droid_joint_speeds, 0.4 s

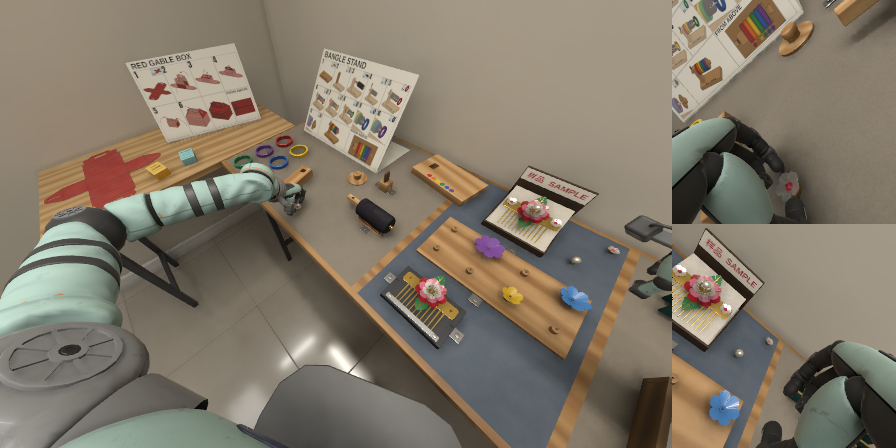R joints 127 96 -115 140 -144 99 -101, 422 -322 992, 0 0 -100, 76 -64 0, 16, tips 14 19 90, 14 59 92, 5 37 62. L joints 47 71 -49 100 66 -57 58, 560 321 805, 0 0 -100, -99 11 0, 16, tips 13 -19 90, 14 -59 91, 5 -37 62. Torso joints 202. Base. Camera 162 28 1316, 57 24 -79, 32 -94 -6

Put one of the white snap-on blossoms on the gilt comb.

[0.00, 0.00, 0.00, 0.00, 0.00, 0.00, 0.00, 0.80, 0.000, 0.000, 0.000, 0.000, 0.000, 0.000, 0.000, 0.000, 0.000, -0.01, -0.03, -0.01, -0.02, -0.03, 0.02, 0.00, 0.80, 0.000, 0.000, 0.000, 0.000, 0.000, 0.000, 0.000, 0.000, 0.000, 0.000, 0.000, 0.000, 0.000]
